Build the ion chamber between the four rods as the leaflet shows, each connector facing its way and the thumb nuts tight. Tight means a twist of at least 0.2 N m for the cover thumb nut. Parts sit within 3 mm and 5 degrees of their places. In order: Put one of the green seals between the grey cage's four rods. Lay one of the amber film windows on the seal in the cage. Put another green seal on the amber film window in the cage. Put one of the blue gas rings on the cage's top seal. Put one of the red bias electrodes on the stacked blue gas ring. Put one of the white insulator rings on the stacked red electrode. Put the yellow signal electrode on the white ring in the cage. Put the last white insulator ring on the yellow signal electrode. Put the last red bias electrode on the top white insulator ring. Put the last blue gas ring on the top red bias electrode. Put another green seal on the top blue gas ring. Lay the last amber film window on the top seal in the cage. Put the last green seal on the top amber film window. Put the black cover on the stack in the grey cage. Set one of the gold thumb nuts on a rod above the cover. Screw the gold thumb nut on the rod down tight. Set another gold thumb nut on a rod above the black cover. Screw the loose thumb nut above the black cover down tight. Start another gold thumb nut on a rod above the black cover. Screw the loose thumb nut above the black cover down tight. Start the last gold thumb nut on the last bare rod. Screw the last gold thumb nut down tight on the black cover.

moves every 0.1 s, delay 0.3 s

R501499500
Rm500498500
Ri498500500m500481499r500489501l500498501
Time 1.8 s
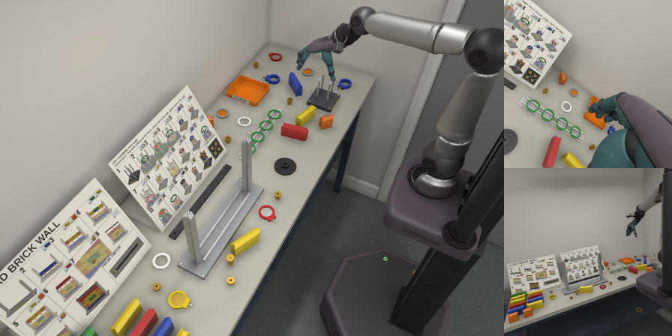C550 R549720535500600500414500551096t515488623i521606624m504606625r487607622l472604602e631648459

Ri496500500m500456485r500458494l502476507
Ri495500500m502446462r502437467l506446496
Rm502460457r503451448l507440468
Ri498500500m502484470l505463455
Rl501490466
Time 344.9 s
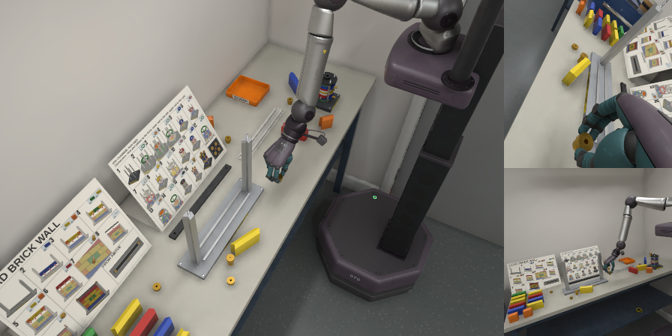C550 R520784482500600500431500428016t515532624i524563625m506562625r490543556l478542551e553651535

R502453501
R502461501
R502473501
hold
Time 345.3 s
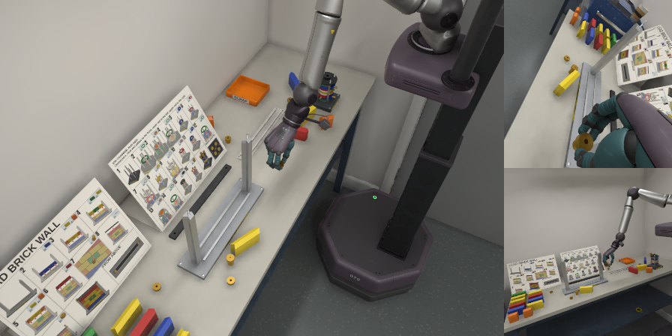C550 R520767482500600500431500428016t515532624i524563625m506562625r490543556l478542551e558636535

hold
hold
Rt501519494i498490497
hold
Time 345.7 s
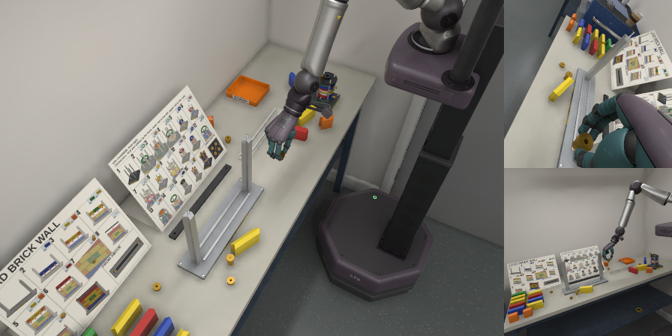C550 R520758482500600500431500428016t515532624i524563625m506562625r490543556l478542551e562628537

R501499502499499500500
R502500508500493500500
R504501517500484500500
R506502528500474500500
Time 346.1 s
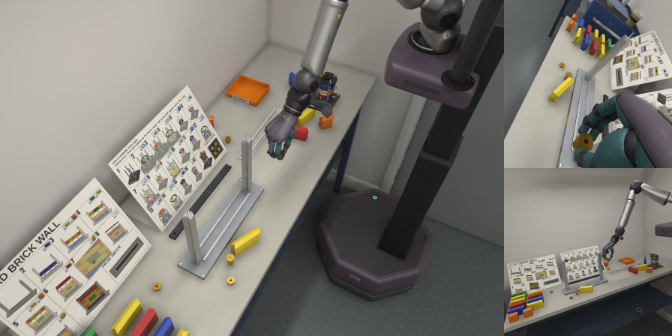C550 R520757482500600500431500428016t515532624i523563625m505562625r490543556l478542551e562628537

R507502538499466500500
R505501544499461500500
R504499549499458501500
R503498551499456501500
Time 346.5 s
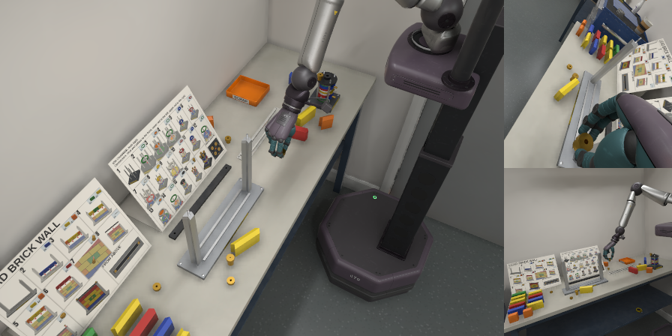C550 R522758485500600501441501419016t515532624i523563625m505562625r490543556l478542551e560631549

R504499551499455501500
R505500551499455501500
R507502550499454500500
R509502550499454499500
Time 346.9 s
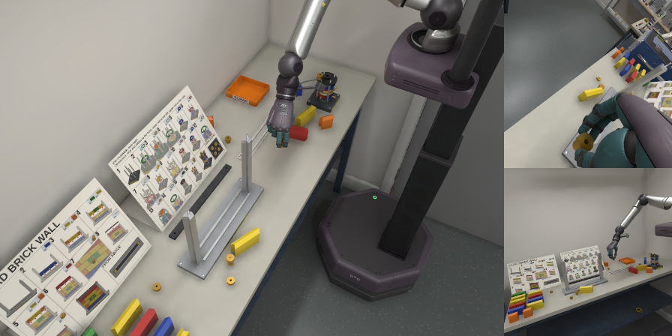C550 R524759499500600501480501402016t515532624i523563625m505562625r490543556l478542551e562653586

R510502549499454499500
R511502549499454499500
R512502549500454499500
R512503548500454499500
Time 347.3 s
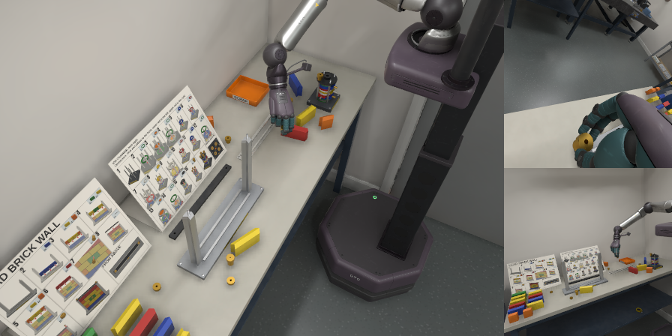C550 R525760514499600501527501404016t515532624i523563625m505562625r490543556l478542551e568669598

R513503548500454499500
R515503547500454499500
R516502547501454499500
R518502547501454500500
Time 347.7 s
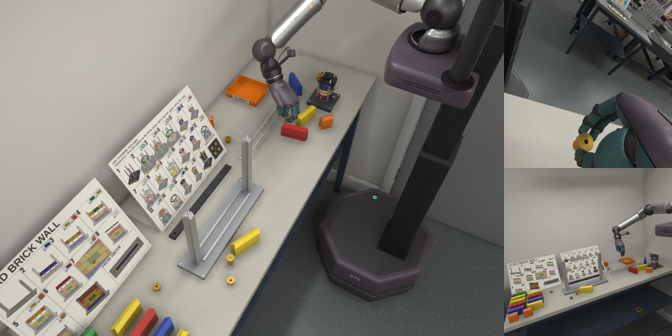C550 R528761529499600500569501428016t515532624i523563625m505562625r490543556l478542551e568673599

R519502547501454500500
R520502546501454500500
R522502546501454499500
R523502545501454499500
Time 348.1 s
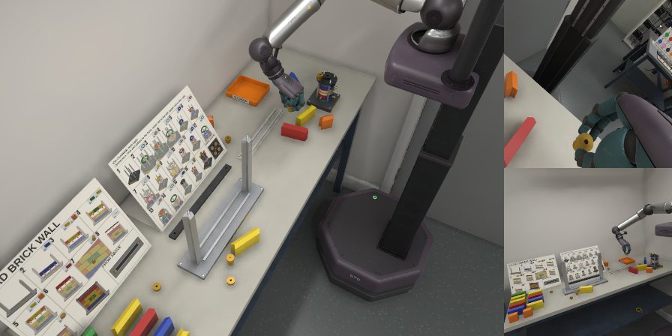C550 R532762544499600499595501468016t515532624i523563625m505562625r490543556l478542551e568672598

R525503545501454499500
R526503543501454500500
R527503542501454500500e516479514
R529502542501454500500e519479516
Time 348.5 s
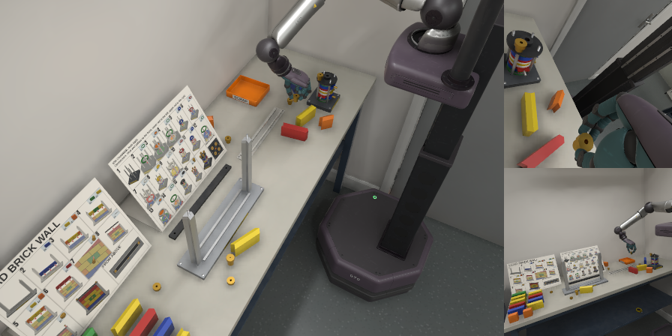C550 R539763558499600499599501516016t515532624i523563625m505562625r490543556l478542551e570667600

R530502541501455500500
R531502540501455500500
R532502539501455500500
R533502538501455500500
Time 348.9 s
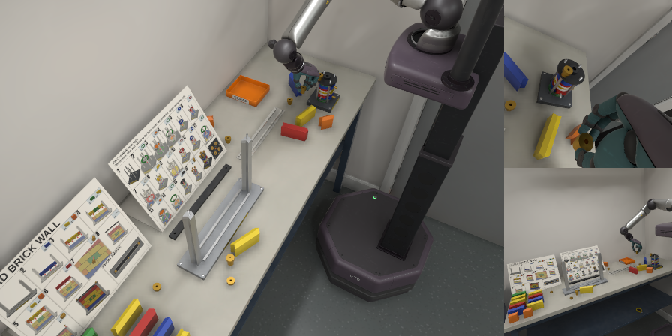C550 R546764571499600499579501561016t515532624i523563625m505562625r490543556l478542551e574661604

R534502537500455500500e533474518
R535503537500455500500e536475518
R535503536500455500500e539475518
R535503536500455500500e543476517
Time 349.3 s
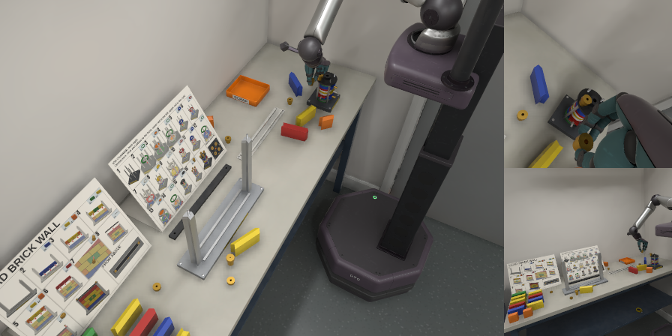C550 R556765584499600500541501591016t515532624i523563625m505562625r490543556l478542551e582652609

R535504535501455500500e545477517
R535505535501455500500e551480518
R534506534500455500500e556483517
R533507532500457500500e560487517
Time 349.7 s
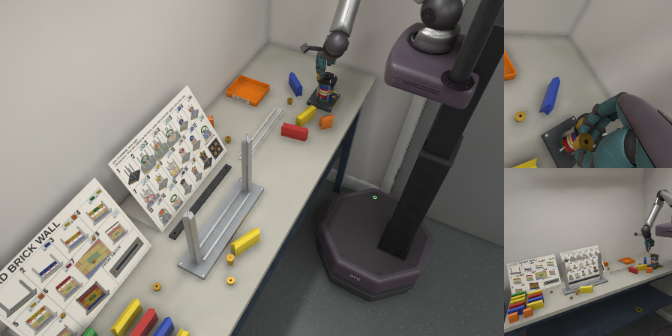C550 R566766595499600499494501600016t515532624i523563625m505562625r490543556l478542551e594644615

R530509529500460500500
R525510523500466500500
R519511518500473500500
R512508510500483501500
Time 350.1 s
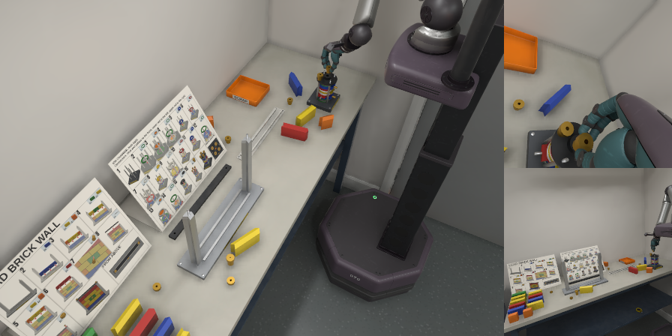C550 R576768606500600499449500586016t515532624i523563625m505562625r490543556l478542551e610639620

R507505505
hold
hold
hold
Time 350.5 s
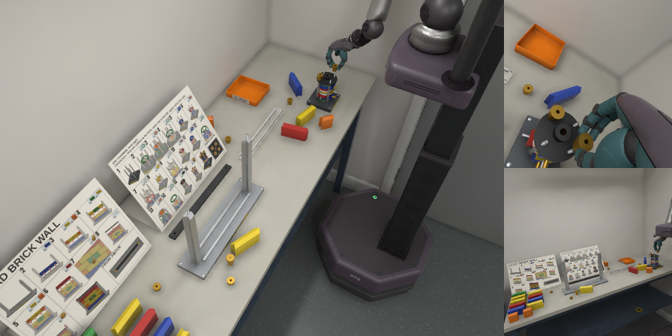C550 R583772612500600499424501565016t515532624i523563625m505562625r490543556l478542551e624638623

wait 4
R500499498
hold
hold
hold
R501500499
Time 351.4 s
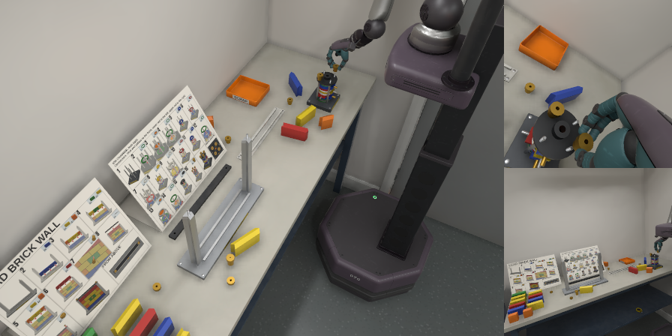C550 R583772613499600499423500563016t515532624i523563625m505562625r490543556l478542551e626639624

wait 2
Re492498498
Re479494493
Re467491489
Re459490485
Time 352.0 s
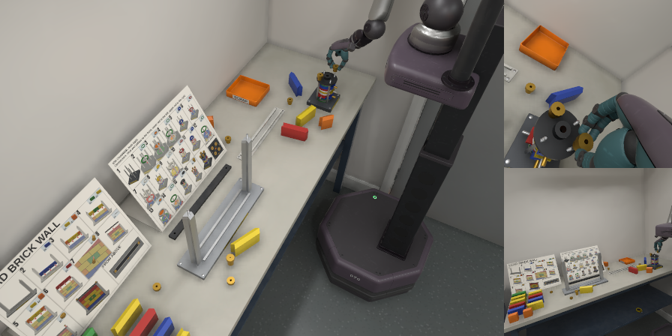C550 R583772613499600499423500563016t515532624i523563625m505562625r490543556l478542551e625639624

Re455491482
Re454493480
Re461495482
hold
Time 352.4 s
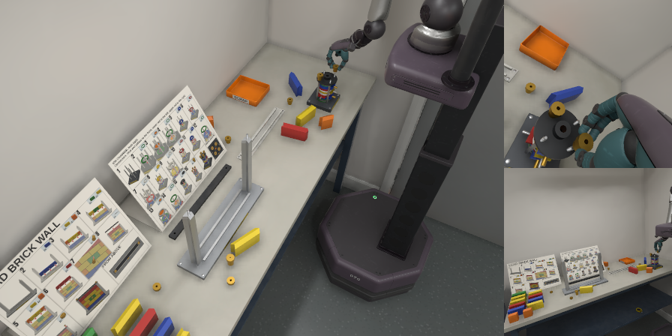C550 R583772613499600499423500563016t515532624i523563625m505562625r490543556l478542551e618637622

hold
hold
hold
hold
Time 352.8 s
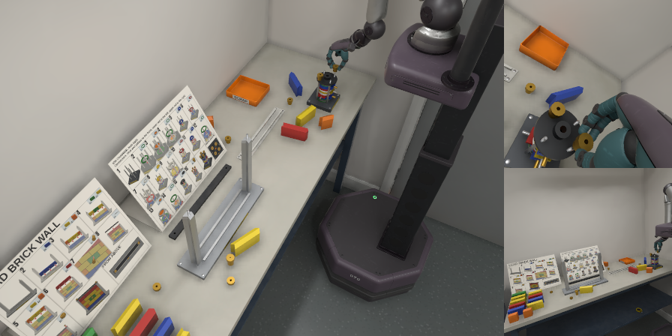C550 R583772613499600499423500563016t515532624i523563625m505562625r490543556l478542551e605635617

R501502499501500500500
R501504499
R502507498501500501500i499489497m501491497
R502507499
R502507499
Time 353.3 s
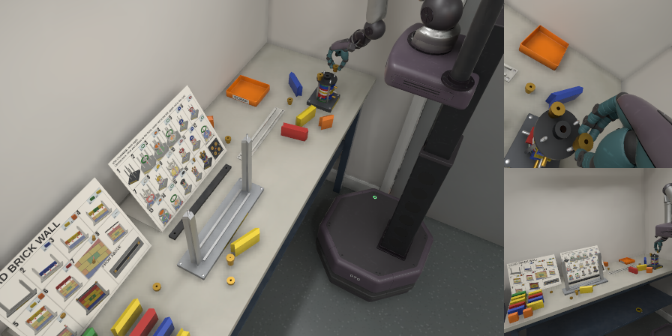C550 R583773613499600500423500563016t515532624i523563625m505562625r490543556l478542551e604635616

R502506499
R501505499
R501505499
hold
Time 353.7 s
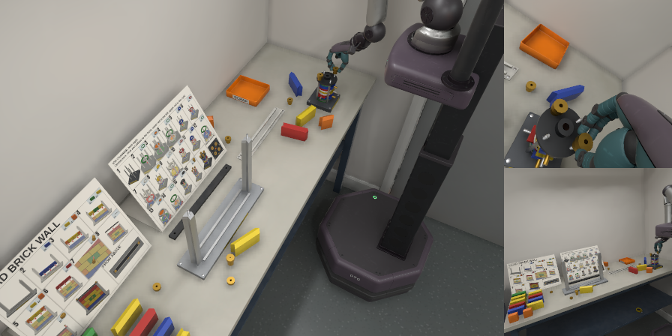C550 R584775612499600500423499563016t514532624i524562625m507563625r490543556l478542551e604638617

hold
hold
hold
R501499499501494500500
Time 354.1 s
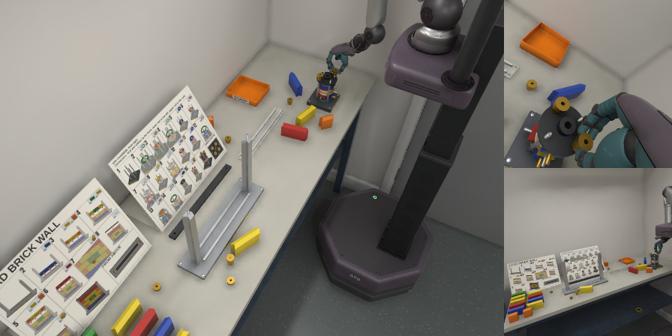C550 R584777612499600500423499563016t514532624i524562625m507563625r490543556l478542551e603640618

R501499500501486500500
R500499500500473500500
R500500500500461501500t503519494i497489496
R501500500500454500500
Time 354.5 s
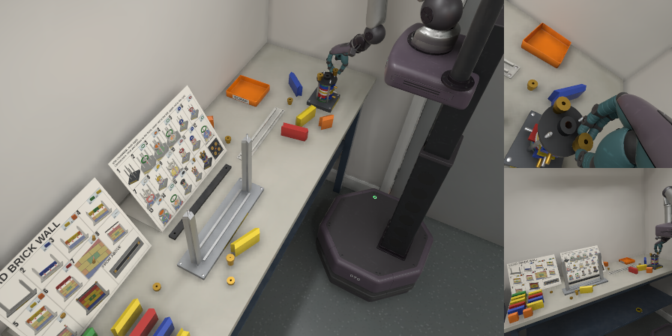C550 R584777612499600501421499561016t514532624i524562625m507563625r490543556l478542551e603641618

R502501500500452500500
R502501501500453500500
R502501501500453500500t504520493i499490496
R502501501500450500500
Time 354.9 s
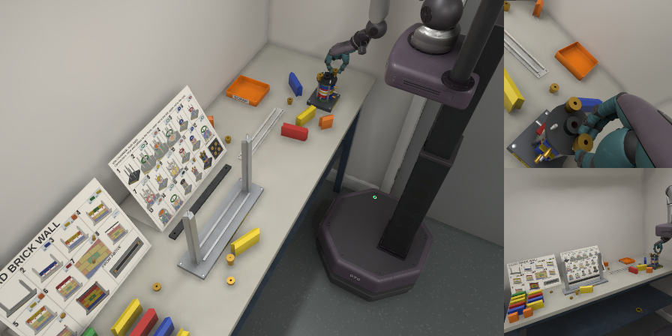C550 R583777612498600500404498526017t514531624i523562625m507562625r490543556l478542551e609639620

R502501500500448499500
R502501499500454499500
R502501499499465499500
R502500499499478499500
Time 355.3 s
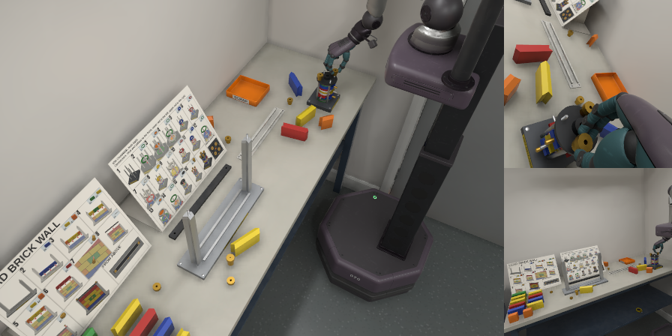C550 R583777613498600500403498475016t516531624i524562625m507562625r490543556l478542551e613638621

hold
hold
hold
hold
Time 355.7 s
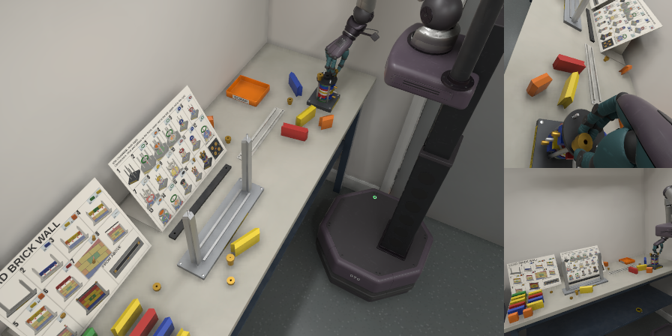C550 R583778613499600499419499442016t516531624i524562625m507562625r490543556l478542551e605640619

hold
R501501499
R501502499500502500500
R501502499500510500500
R501501499500520500500
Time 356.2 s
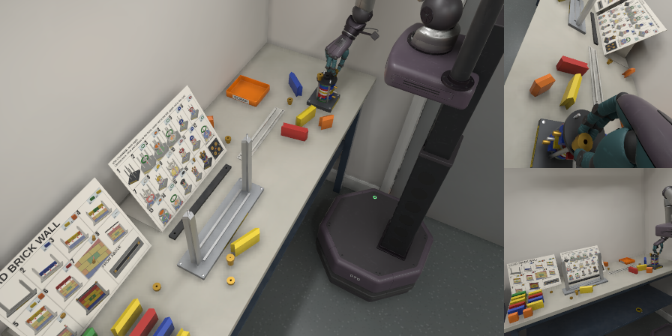C550 R584778613499600498420499440016t516531624i524562625m507562625r490543556l478542551e603640618

R501500499500536501500
R501499499501548501500
R501498499500554500500e548500515
R501498498500554500500
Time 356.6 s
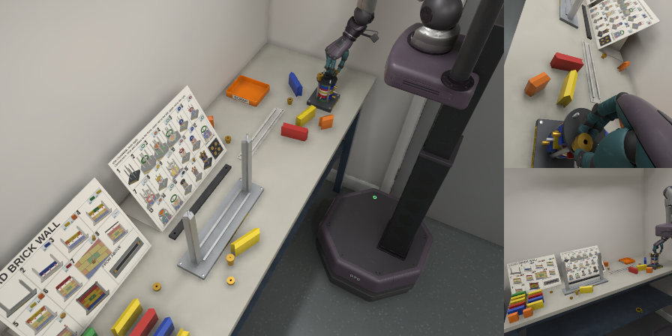C550 R583778613499600499414499450016t515531624i524562625m507562625r490543556l478542551e605640619

R501498498499554500500
R501499498500555500500
R501499498500558499500
R501499498501561499500
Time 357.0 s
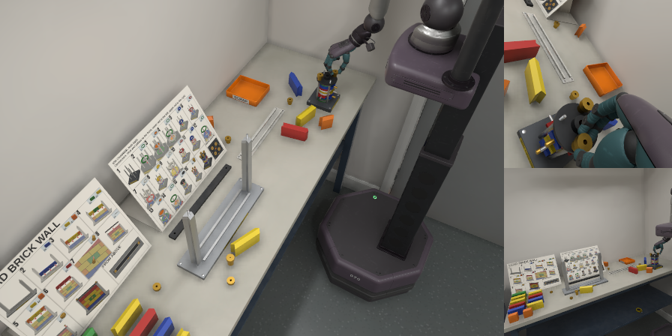C550 R583778613498600499400498503016t516531624i524562625m507562625r490543556l478542551e618640623

R501499499501563499500
R501499499501564499500e461513489
R501499499501564499500
R501499499501565499500e470512490
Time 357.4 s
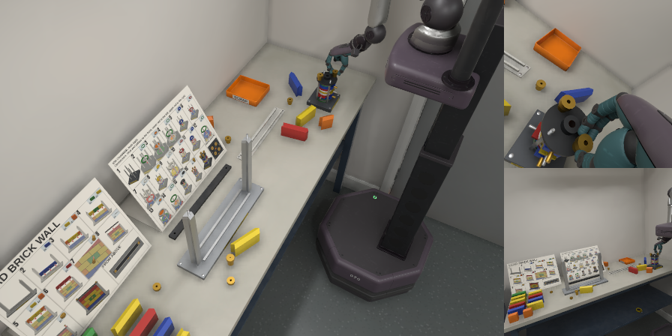C550 R583778613497600499420498561016t514531624i524561624m507562625r490543556l478542551e612643623

R501499499501565499500
R501499498501565499500e482511494
R500499498501565499500
R500499498501566499500
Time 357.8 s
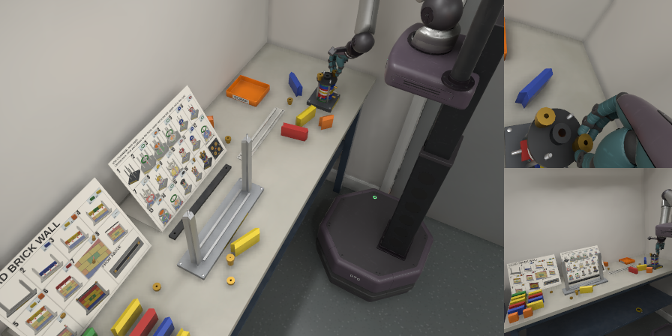C550 R583779613498600501477499597016t514531624i524561624m507562625r490543556l478542551e602646620

R500499499500566500500e503515506
R500499499500566500500
R500499499500565500500
R500499499500565500500e519519514
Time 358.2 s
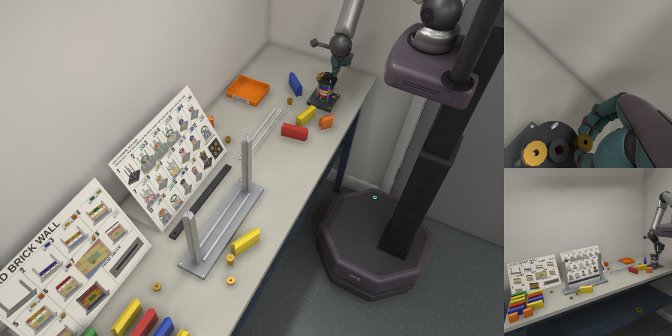C550 R583779613500600502544498590016t515531624i524562624m507562625r490543556l478542551e597650619

R500499500500565500500
R500499500500565500500
R500499500500565500500
R500499500500565500500
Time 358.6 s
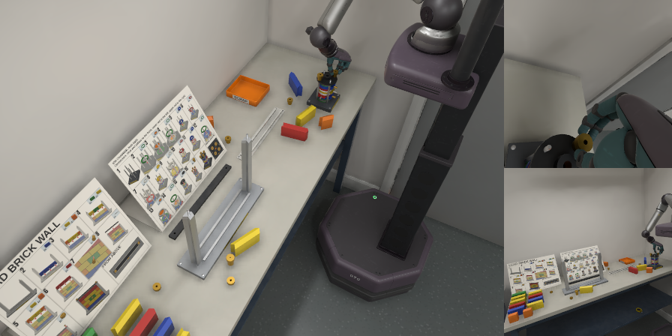C550 R583779613501600502591498540016t515531624i524562624m507562625r490543556l478542551e601655622

R500499500500565500500t504521493i498491497m499491495
R501499500499564500500
R501499501499558500500
R501499501500548500500t503519494m499493497
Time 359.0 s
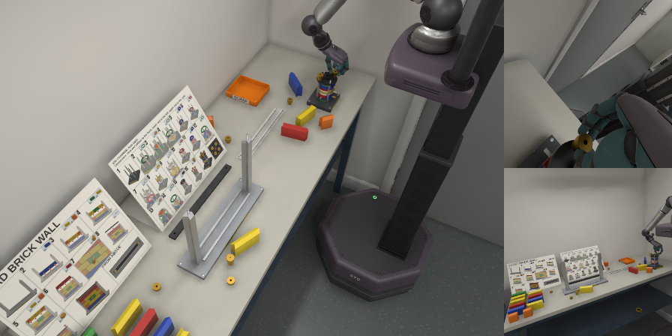C550 R583779613502600501596499472016t515531624i524562624m507562625r490543556l478542551e609660626

R501499500500533500500t501508498i499496499m500497499
Rt500499500i500501500m501500500
Rt500497500i500502500m501502500
Rt501496500i500504500m500504500
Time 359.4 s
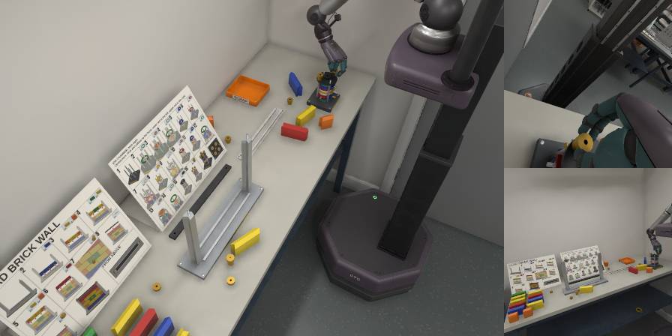C550 R583779613502600499563498423016t516531624i524562625m506562625r490543556l478542551e621664630

Rt501495500i500506500m500506500r500499502l500499502
Rt500496500r500498506l500499503
Ri500502500r500499504l501497504
Rr500497504l501499505
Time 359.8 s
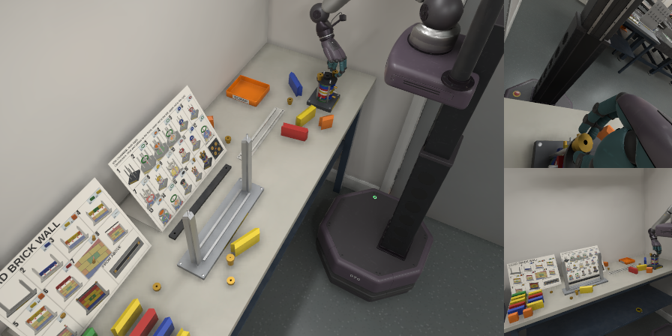C550 R583779613502600499555498416024t516527624i524566625m507566625r490543556l478541551e624664630

Rr500498504
Rl500500503
Rr500500502
Rr500500502l500500501
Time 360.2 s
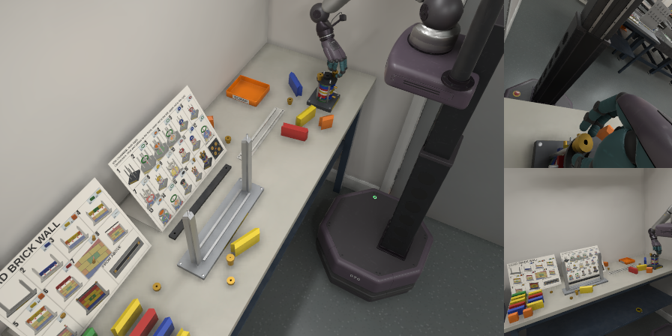C550 R583779613502600499555498416031t516524624i524569625m507569625r490540562l479539557e624664630

Rl500500501
Rr500501501
hold
R501496499500494501500
R500491499501486502500
R500489499501467502500
R500490498501448501500
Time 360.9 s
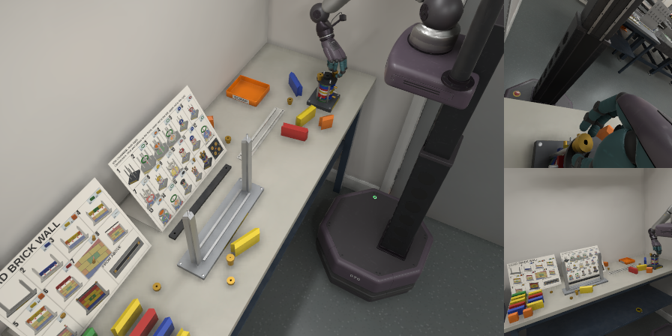C550 R583779613502600499555498416031t516524624i524569625m507570625r490540566l478539559e624664630

R500493498501432500500e460486488
R500496498500424500500e457485485
R500497498500421499500e459482483
R500498499500419499500
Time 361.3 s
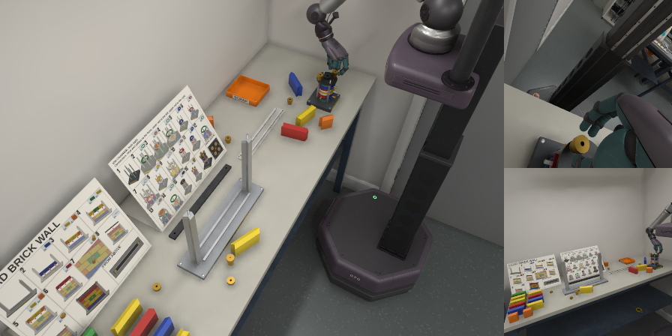C550 R583776613500600500581500441031t516524624i524569625m507570625r490540566l478539560e620661629

R501499499501419499500
R501499498501418500500e475477483
R501499498500418500500
R501499497500418500500
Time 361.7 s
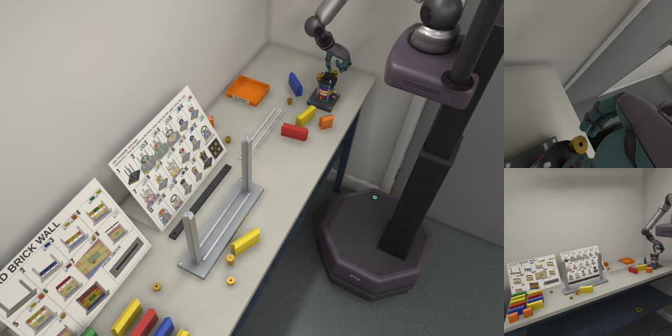C550 R583775613500600500598500521031t516524624i524569625m507570625r490540566l478539560e608655625

R501498497500419499500e496481492
R501498497500420499500
R502499496500421500500
R502499496500422500500e527487507
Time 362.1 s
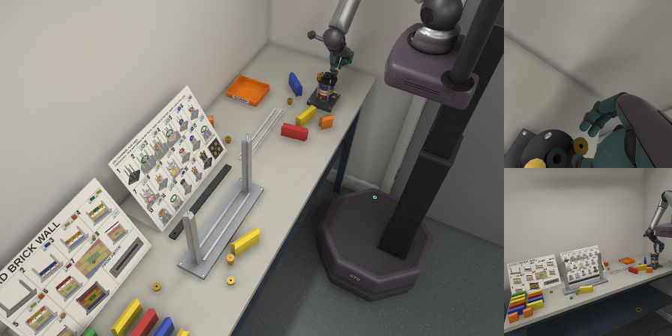C550 R583775613500600500547500588031t516524624i524569625m507570625r490540566l478539560e601648620

R503500496499424500500e538487510
R503499497499426500500
R504500497499428500500
R505500498500431500500e561490513
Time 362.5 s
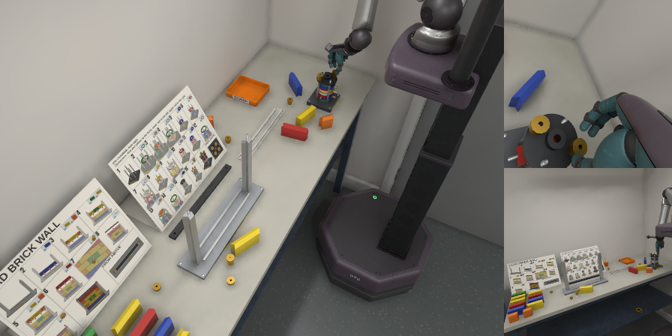C550 R583775613500600501465500594031t516524624i524569625m507570625r490540566l478539560e603643619

R506500499500438500500e567496513
R506500500500446500500e569502512
R506500502500454500500e567508510
R505500503501462500500e555510507
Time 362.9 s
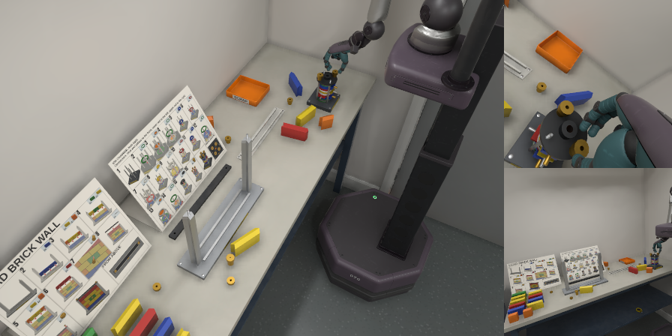C550 R582775612500600499410500544031t516524624i524569625m507570625r490540566l478539560e617639622

R505500505502468500500e525505503
R503501505502467500500e478494496
R502500503501460500500
R501500500500451499500
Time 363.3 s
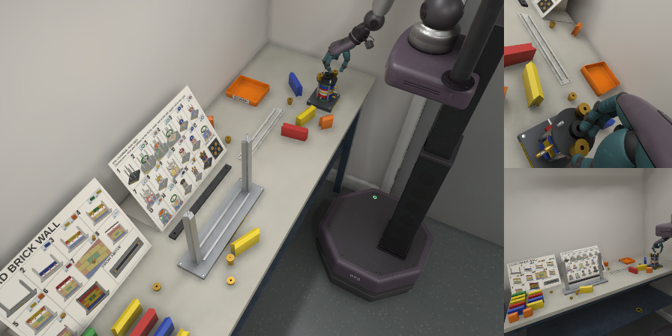C550 R583775612500600499400500496031t516524624i524569625m507570625r490540566l478539560e636640625

R501499498499440498500
R502500498499433498500e422504480
R503503498499439498500
R503506499500453498500
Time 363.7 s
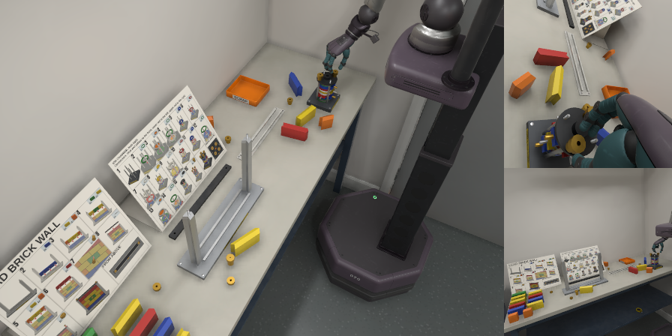C550 R583775613498600501411499455031t516524624i524569625m507570625r490540566l478539560e626638624

R503506500500471499500
R502504499500485499500
hold
R501500499
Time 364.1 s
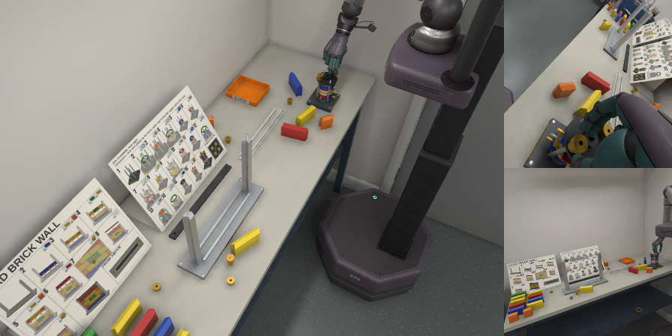C550 R583776613500600500453500412031t516524624i524569625m507570625r490540566l478539560e605640619

hold
hold
R501502500t500503500m500499500
R502504500t500508499i500497500m499496499r500500499l501500498
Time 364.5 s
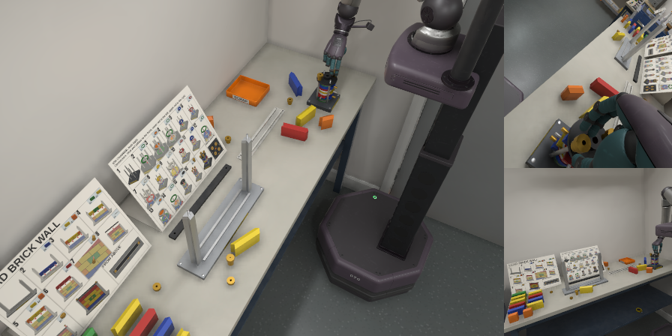C550 R584777613500600500461500408031t516524624i524569625m507570625r490540566l478539560e601641618

Rt499504500m500495500r500500501l501500500
Rt499503500i500497500m500496500r500500501
Rt500502501i500497501m500499501l500500501
R501500499t500503500i500497500m500501500
Rt500504500i500495500
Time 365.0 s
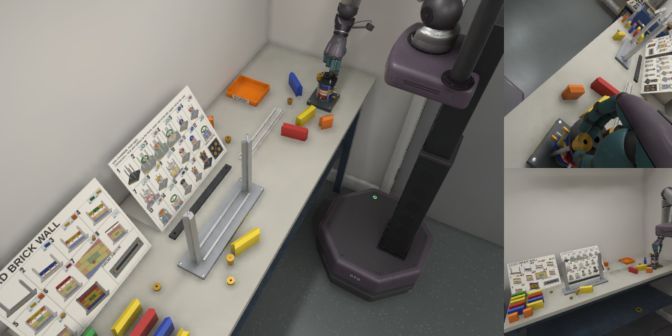C550 R584778613500600500461500408022t515529624i524567625m506566625r490540565l479539559e601642618

Rt500504499i500497499m500497499
Rt501512496i499494498m500493498r500500497l500500498
Rt502515495i498492497m500492497
Rr500500497l501500497
R501500499500501500500r500500497
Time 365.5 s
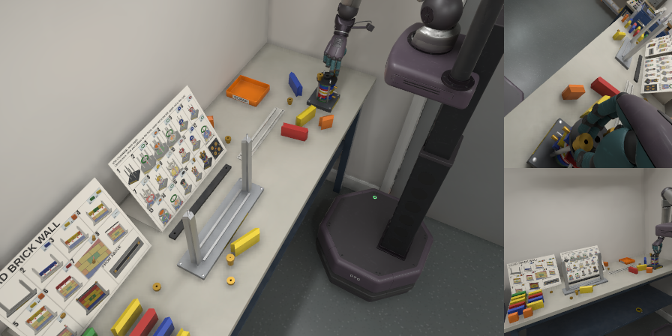C550 R584778613500600500461500408019t515531624i524564626m506566625r490540566l479539560e601642618

R501499499500509500500l501501497
R501499499500520500500r500500497e521497508
R501499499500536500500
R501499499500549501500r500500497l500500498
